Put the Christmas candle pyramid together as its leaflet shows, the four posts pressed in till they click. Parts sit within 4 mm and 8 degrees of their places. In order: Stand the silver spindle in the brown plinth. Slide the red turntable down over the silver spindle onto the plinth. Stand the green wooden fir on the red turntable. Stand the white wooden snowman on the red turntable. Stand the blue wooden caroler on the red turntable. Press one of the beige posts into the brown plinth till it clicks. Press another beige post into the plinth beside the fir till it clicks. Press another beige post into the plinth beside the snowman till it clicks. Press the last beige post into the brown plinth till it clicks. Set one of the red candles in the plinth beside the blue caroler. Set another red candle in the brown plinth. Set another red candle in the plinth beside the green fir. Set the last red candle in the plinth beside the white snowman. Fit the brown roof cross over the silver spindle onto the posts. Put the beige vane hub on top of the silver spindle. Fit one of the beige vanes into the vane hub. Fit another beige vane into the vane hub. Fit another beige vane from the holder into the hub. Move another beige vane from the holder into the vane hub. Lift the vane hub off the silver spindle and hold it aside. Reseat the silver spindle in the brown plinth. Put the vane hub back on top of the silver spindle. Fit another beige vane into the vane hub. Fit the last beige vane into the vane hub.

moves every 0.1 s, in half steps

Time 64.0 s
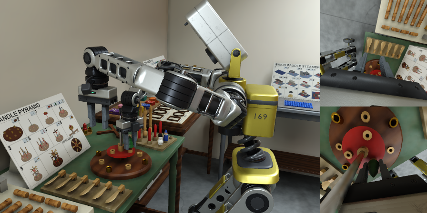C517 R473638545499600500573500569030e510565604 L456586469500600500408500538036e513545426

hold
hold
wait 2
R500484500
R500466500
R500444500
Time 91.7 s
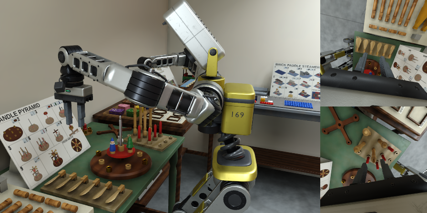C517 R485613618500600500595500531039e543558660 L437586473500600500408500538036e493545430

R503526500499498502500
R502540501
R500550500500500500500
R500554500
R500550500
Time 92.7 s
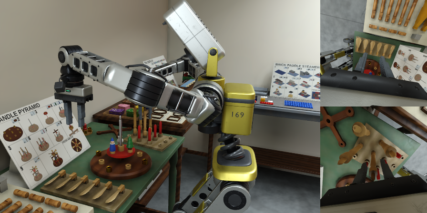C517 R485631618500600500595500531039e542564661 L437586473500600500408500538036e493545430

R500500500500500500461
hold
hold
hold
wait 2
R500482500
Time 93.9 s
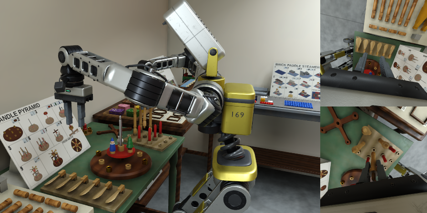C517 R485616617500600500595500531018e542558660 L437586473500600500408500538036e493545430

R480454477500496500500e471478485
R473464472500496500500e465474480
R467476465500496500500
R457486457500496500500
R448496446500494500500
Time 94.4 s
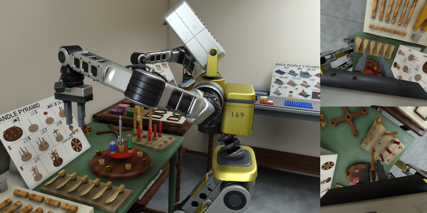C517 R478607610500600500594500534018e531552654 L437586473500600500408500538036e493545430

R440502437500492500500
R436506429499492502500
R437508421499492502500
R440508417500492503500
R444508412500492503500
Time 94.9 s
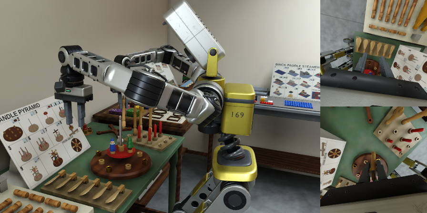C517 R459608588500600500591500542018e511550638 L437586473500600500408500538036e493545430

R452508408500492500500
R459508406500492500500
R466508403499490502500e453500416
R470508401499490502500
R474508402499492502500
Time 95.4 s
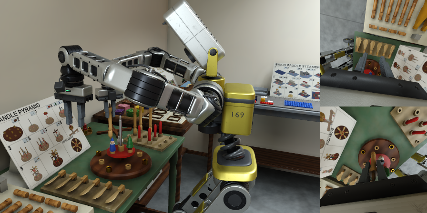C517 R448610561500600500587499549018e496551615 L437586473500600500408500538036e493544430

R477508405499492502500
R482512418500494503500
R487518435502496501500
R490530454500496500500
R491542468
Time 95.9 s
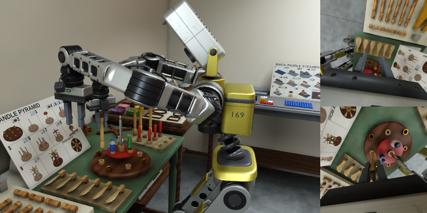C517 R444614541500600501584499554018e490555595 L437586473500600500408500538036e493545430

R495540484499498502500
R499532494
R500516497
hold
R500500500
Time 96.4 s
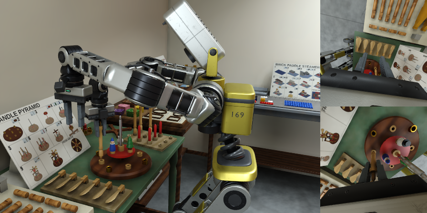C517 R443622538500600500584500555018e489559593 L437586473500600500408500538036e493545430

hold
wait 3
R500506500501500498500
R500512500
R500516500
R499516502
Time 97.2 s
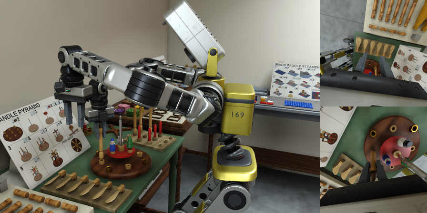C517 R443625538500600501584499555018e489560593 L437586473500600500408500538036e493545430

R500518500
R500520500
R500520500
R500516500
R502518501
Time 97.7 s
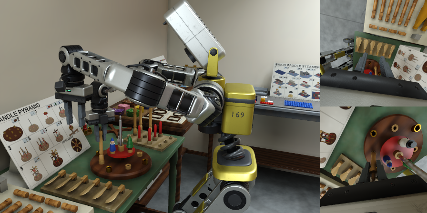C517 R443628538500600501584500555018e489562592 L437586473499600500408500538036e493544430

hold
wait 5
R502506501
R502496501
hold
R500494500
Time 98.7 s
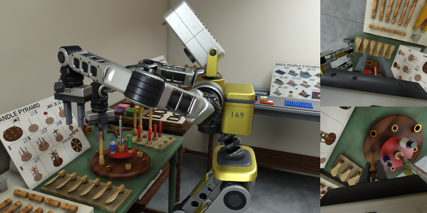C517 R443628538500600501584500555018e489562593 L436586473500600500408500538036e493545430

hold
hold
R502496501
R502498501501500498514
R500500500
R500500500
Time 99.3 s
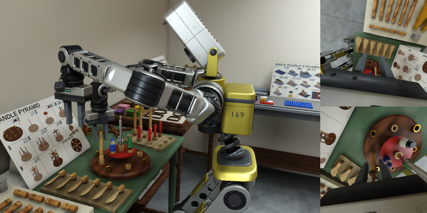C517 R443628538501600501584499555032e489562592 L437586473500600500408500538036e493544430

hold
hold
hold
R500486500
R500466500
R500442500
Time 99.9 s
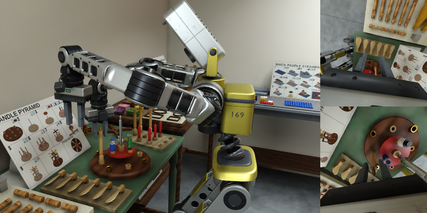C517 R443622538501600501584499555032e489560592 L437586473500600500408500538036e493545430

R502426501
R502426504
R503440512
R510462530
R517480551
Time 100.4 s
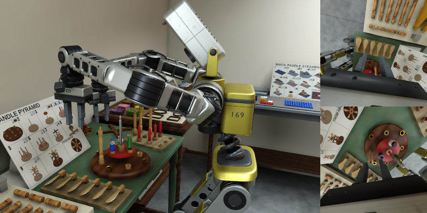C517 R445607543501600501584499555032e491552596 L437586473500600500408500538036e493545430

R522492570
R528500585498500499503
R531502594
R532502597500500500500
R531504594
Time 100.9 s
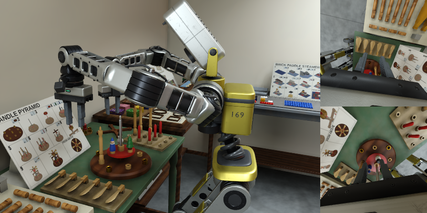C517 R452606565500600500584500555035e498549620 L437586473500600500408500538036e493545430

R531504594
R531502594e551498574
R533502595500500500503
R533502595
R530502596
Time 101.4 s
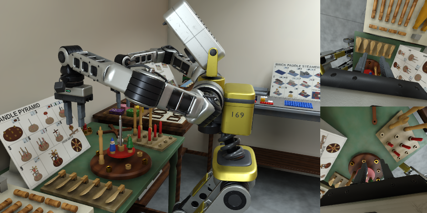C517 R462607594500600500584500555038e513550641 L437586473500600500408500538036e493545430

R530502596
R533502595
R532502593
R529504587
R523510573e548510526
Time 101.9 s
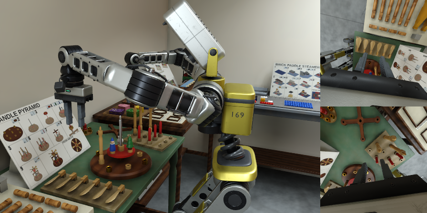C517 R470608620500600500584500555038e531555655 L437586473500600500408500538036e493545430

R517518553
R510522530
R505524514
R502514504
hold
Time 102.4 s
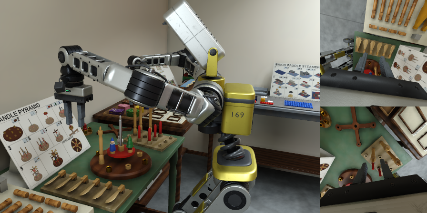C517 R472613625500600500584500555038e536558658 L437586473500600500408500538036e493545430

hold
hold
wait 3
R497514500
R494528501
R496542502
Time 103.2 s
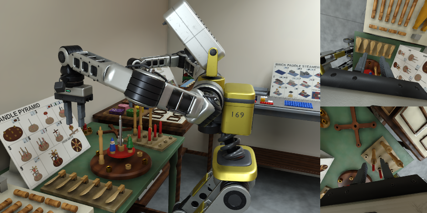C517 R471617626500600500584500555038e535559658 L437586473500600500408500538036e493545430

R500552500
R501554498
R500550500
R500540500
R500526500
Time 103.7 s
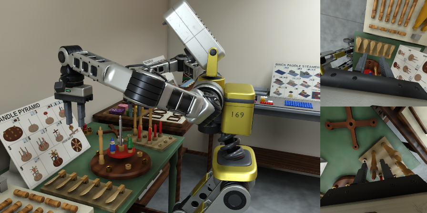C517 R471630625500600500584500555038e534564658 L437586473500600500408500538036e493545430

R500512500
hold
hold
R500500500500502500462
hold
hold
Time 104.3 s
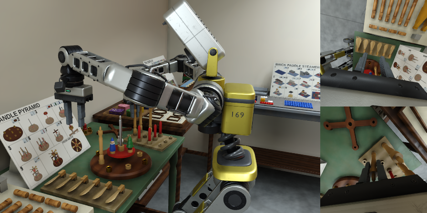C517 R471631626500600500584500554018e534564658 L437586473500600500408500538036e493545430

hold
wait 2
R500484500
R500464500
R501448496
R500440490e502474497
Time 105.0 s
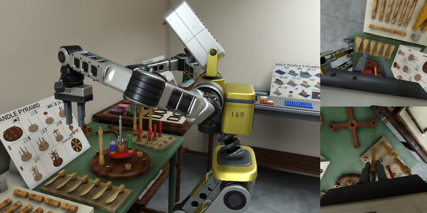C517 R471624625500600500584500554018e535562658 L437586473500600500408500538036e493545430

R499440482e499470494
R501446473
R501454463
R499462452
R499472442
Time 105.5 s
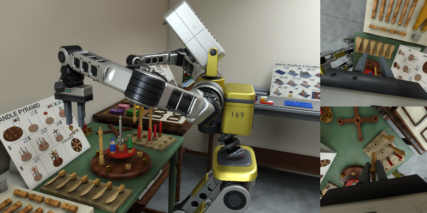C517 R471611618500600500584500554018e532555656 L437586473500600500408500538036e493545430

R499478432
R500480417
R500480404
R499482399e450470454
R501482397e450468447
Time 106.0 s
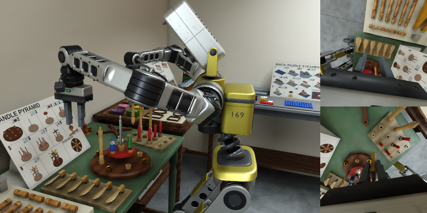C517 R471604593500600501584499554018e519549646 L437586473500600500408500538036e493545430

R502482398e451472442
R499480399
R499480399
R501482397
R501482397
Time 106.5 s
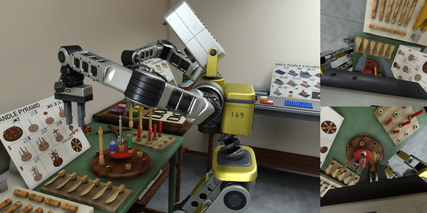C517 R472599564500600501584499554018e506542627 L437586473500600500408500538036e493545430

R501482400
R500482407
R500486417
R501496430
R501504440
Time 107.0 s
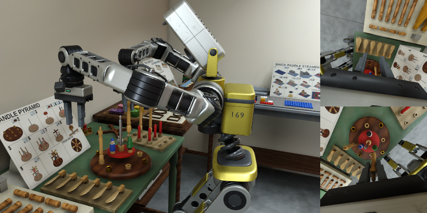C517 R472595540500600501584499554018e498539606 L437586473500600500408500538036e493545430

R500516450
R499528459
R499540469
R500548477
R500556487
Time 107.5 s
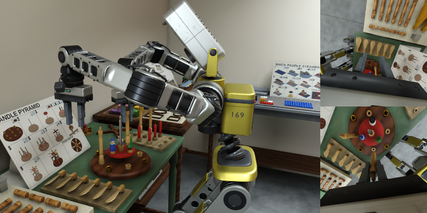C517 R472604529500600500584499554018e495542597 L437586473500600500408500538036e493545430

R499562494
R501564498
R500560500
R500546500
R500532500
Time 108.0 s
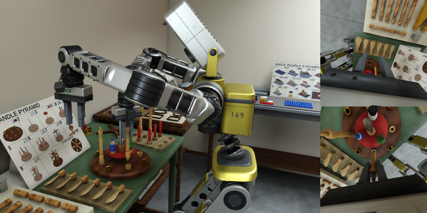C517 R472620528500600500584500554018e492549595 L437586473500600500408500538036e493545430

R500518500
hold
hold
hold
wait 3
R502506501499498502500
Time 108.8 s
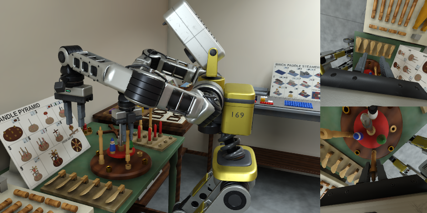C517 R472622528500600500584500554018e492551595 L437586473500600500408500538036e493545430

R504512501
R502514501
R500516500
R500518500
R500520500
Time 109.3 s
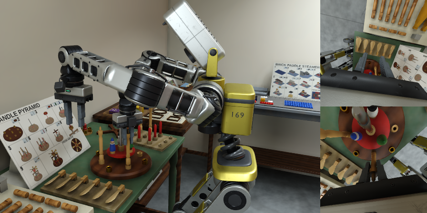C517 R472627528500600500584500555018e491552596 L437586473500600500408500538036e493545430

R500520500
R500516500
R500516500
hold
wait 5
R500504500
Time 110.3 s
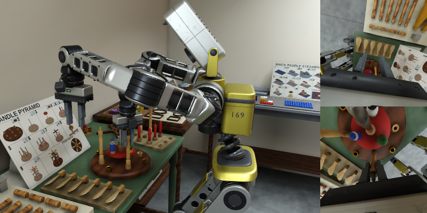C517 R472628528499600500584501555018e491553595 L437586473500600500408500538036e493545430

R500496500
R500494500
hold
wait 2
R500496500
R500500500500500500514
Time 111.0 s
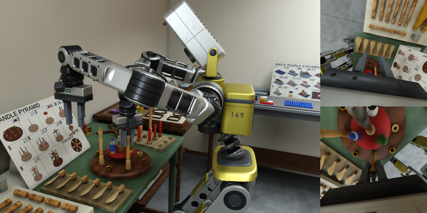C517 R472628528500600500584500555018e491553595 L437586473500600500408500538036e493545430

hold
hold
hold
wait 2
R500484500
R500466500
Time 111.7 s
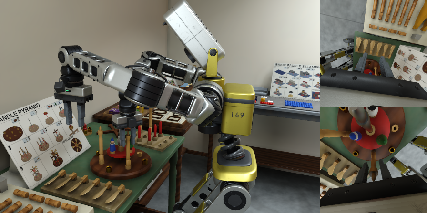C517 R472627528500600500584500555032e491552595 L437586473500600500408500538036e493545430

R500442500
R500426503
R501426506
R502438514
R506460532
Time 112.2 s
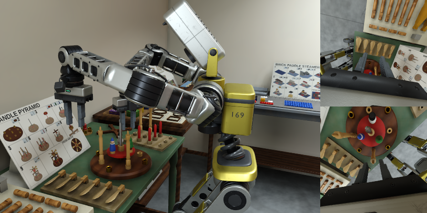C517 R472609530500600500584501555032e494544598 L437586473500600500408500538036e493545430

R511480551
R514494574
R516500591500500500503
R519504597e535496590
R520504599e542498587
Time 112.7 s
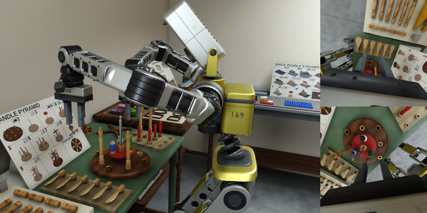C517 R476607551499600499584501555035e501542619 L437586473500600500408500538036e493545430

R519502600
R518502599
R518504599
R519504600
R520502599
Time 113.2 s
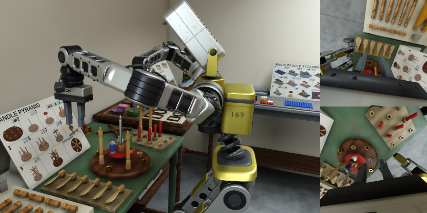C517 R482607579499600499584501555035e517546642 L437586473500600500408500538036e493545430

R520502599501500498503
R518502599
R518502599e578524550
R519504600e580526544
R519502597e578532537
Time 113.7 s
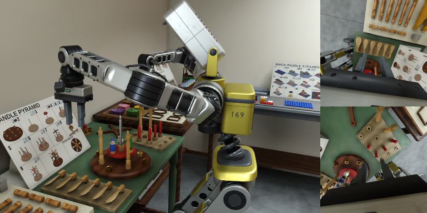C517 R486608604500600499584501555038e538554658 L437586473500600500408500538036e493544430

R517502596e575532530
R515504592
R515510577
R512516557
R506522532
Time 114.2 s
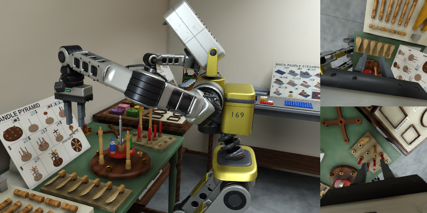C517 R491610629500600499584501555038e555562663 L437586473500600500408500538036e493545430

R503524512
R500516503
hold
hold
hold
hold
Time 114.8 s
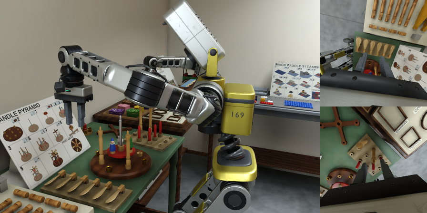C517 R492614630500600500584500555038e556564664 L437586473500600500408500538036e493545430

hold
hold
R500512500
R500526500
R502540501
R500550500
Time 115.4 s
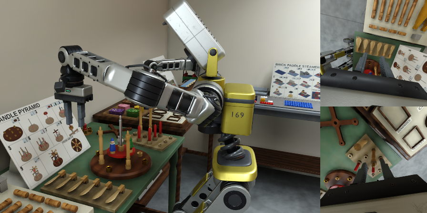C517 R492619630500600500584500555038e556565664 L437586473500600500408500538036e493545430

R500552500
R500548500
R500536500
R500524500
R500512500
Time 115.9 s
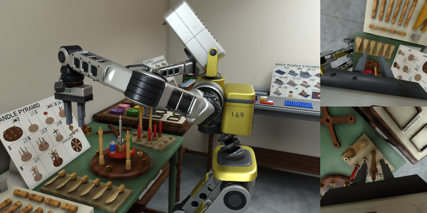C517 R492630630500600500584500555038e555568664 L437586473500600500408500538036e493545430

R500504500
hold
R500500500500500500462
hold
hold
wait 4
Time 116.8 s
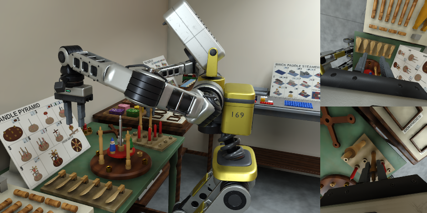C517 R492631630500600500584500555018e555568664 L437586473500600500408500538036e493545430

hold
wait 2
R500484500
R498468499
R494458495
R484454488e481476495
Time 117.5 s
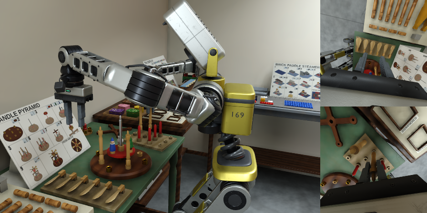C517 R492626630500600500584500555018e555566664 L437586473500600500408500538036e493545430

R469466474
R455482463
R439492451
R428496443
R430496437
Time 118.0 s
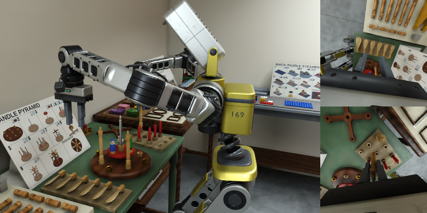C517 R477620619501600500584500555018e537559659 L437586473500600500408500538036e493544430

R436496436
R443496433e428480455
R447496432
R455496428
R463496424
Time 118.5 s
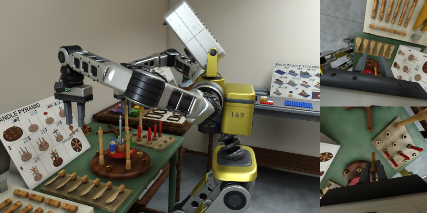C517 R463619602500600500584500555018e516555646 L437586473500600500408500538036e493545430

R469496416
R474496412
R477496412
R478498413
R483506427
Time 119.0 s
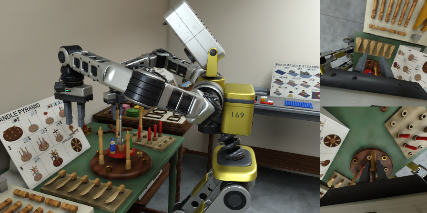C517 R454618576500600500584500555018e502554629 L437586473500600500408500538036e493545430

R487514447
R492520471
R497522488
R500514497
hold
